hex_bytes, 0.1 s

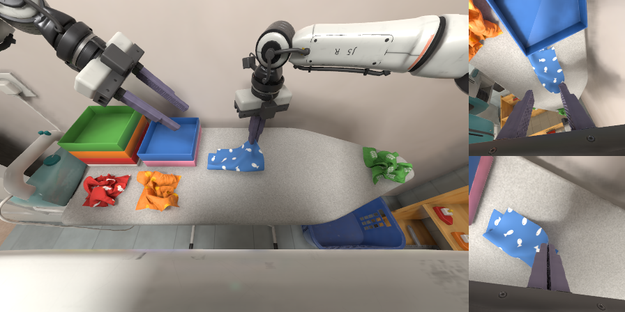R 60 375 329, -6 100 0, 95 6 30, 2. L -137 254 298, 63 77 0, 22 -18 96, 49. Base. Head 0 55. Camera 1344, 0 82 57, 100 0 0

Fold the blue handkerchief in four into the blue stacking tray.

7EF7FA77482080F8C6FFF8008007F98017F27DC9D5800800800800800
